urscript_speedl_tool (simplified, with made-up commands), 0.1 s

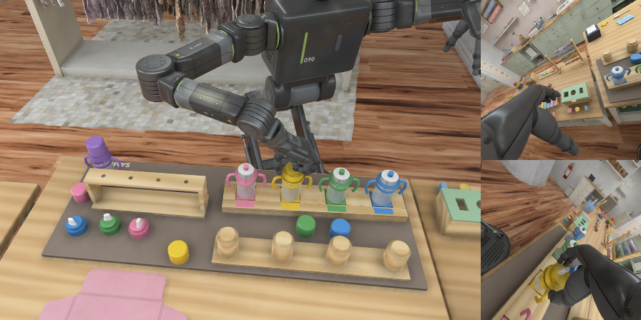R 133 713 669, 0 100 0, 99 0 11, 58, tips 15 10 125, 24 83 126, 6 83 126, -9 40 65, -21 39 59. L 569 504 863, 0 100 0, -30 0 95, 96, tips 15 12 123, 21 -106 124, 4 -106 125, -13 -107 122, -28 -104 102. Base. Camera 855, 0 71 70, 100 1 0

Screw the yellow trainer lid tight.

right: speedl(in_tool([-0.008, 0.001, -0.002, 0.01, 0.00, -1.12]), a=5)
right: rq_move(119)
right: set_thumb([0.000, 0.039, 0.000])
right: set_index([0.000, -0.039, 0.000])
right: set_middle([0.000, -0.024, 0.000])
right: set_ring([0.000, 0.000, 0.000])
right: set_little([0.000, 0.000, 0.000])
left: speedl(in_tool([0.002, -0.005, 0.001, 0.00, 0.00, 0.00]), a=5)
left: rq_move(0)
left: set_thumb([0.000, 0.000, 0.000])
left: set_index([0.000, 0.000, 0.000])
left: set_middle([0.000, 0.000, 0.000])
left: set_ring([0.000, 0.000, 0.000])
left: set_little([0.000, 0.000, 0.000])
set_base([0.000, 0.000, 0.00])
